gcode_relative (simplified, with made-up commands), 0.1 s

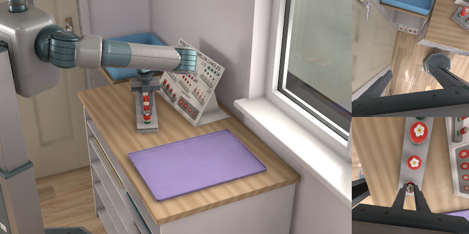R 520 -150 79, 0 0 -100, 75 -66 0, 26. L 384 546 435, 0 0 -100, 0 -100 0, 128. Base. Camera -868 -1659 1238, 63 60 -50, 69 -73 -1

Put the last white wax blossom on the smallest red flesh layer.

T1 G91 G1 X0.4 Y0.6 Z-0.4 A0.0 B0.0 C0.0 S39.0
